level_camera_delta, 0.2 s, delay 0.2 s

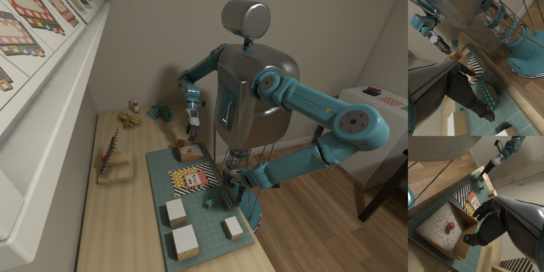R -58 619 852, -29 95 -11, 33 -1 -94, 50, tips 15 14 124, 21 79 125, 4 79 125. L 127 659 524, -27 96 -9, 34 0 -94, 72, tips 15 12 123, 16 -105 124, 6 -43 74. Base. Camera 1550, 2 59 81, 100 -3 0

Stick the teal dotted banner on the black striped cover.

R500500500500500500501t500500500i500500500m500500500 L494521498499501500501t500500500i500499500m500500500 B500500500
